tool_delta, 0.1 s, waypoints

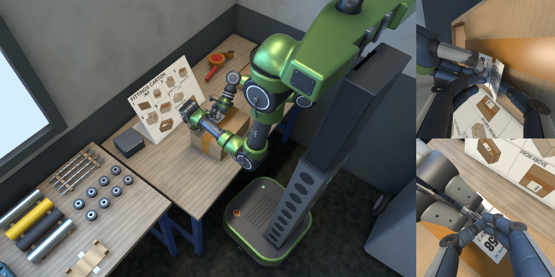R 31 1232 1013, -47 88 -3, -6 0 100, 0, tips 0 -6 145, 12 3 146, -12 2 145. L 4 1214 983, 47 61 64, -37 79 -49, 33, tips 0 32 146, 12 -19 147, -12 -19 147. Base. Camera 1368, 0 82 58, 100 -1 0

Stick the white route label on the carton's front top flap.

R496499505499500502501t500502499i500499500m500500501 L500507491500500500501t500500499i500500499m500500500 B499500500
